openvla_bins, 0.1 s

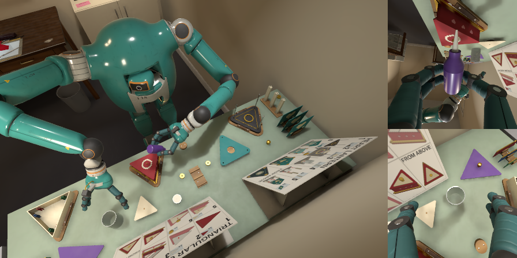R -323 281 711, 3 92 38, -100 0 6, 126, tips 0 -75 145, 12 74 146, -12 74 146. L -153 81 819, -79 59 16, 49 76 -42, 31, tips 0 26 145, 12 -22 147, -12 -22 147. Base. Camera 886, -5 -53 -85

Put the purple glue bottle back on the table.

128 128 128 128 128 128 255 128 128 128 128 128 128 128 128 128 135 128 120 136 109 133 32 128 128 128 128 128 128 128 128 128 128 128 128
